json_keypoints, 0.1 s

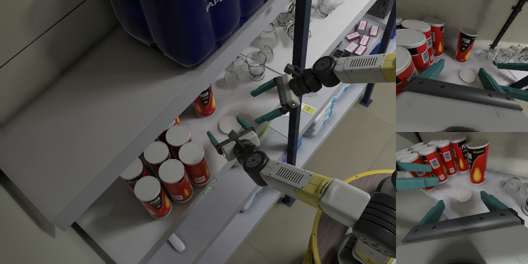R 606 -21 100, 61 59 -52, 70 -71 2, 104. L 625 124 132, 83 -35 -43, -38 -92 2, 98. Camera 104 576 1199, 46 -30 -84, -74 -65 -17
{"right": {"points": [531.8, -92.1, 162.0, 562.2, 23.2, 98.6, 649.1, -65.2, 100.6]}, "left": {"points": [525.7, 166.4, 183.7, 602.5, 69.5, 132.6, 647.8, 178.4, 130.5]}}

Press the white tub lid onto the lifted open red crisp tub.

{"right": {"points": [565.3, -65.5, 141.1, 593.2, 50.8, 78.3, 681.7, -36.2, 79.1]}, "left": {"points": [573.0, 142.4, 173.2, 649.8, 46.1, 121.1, 695.1, 155.1, 120.3]}}
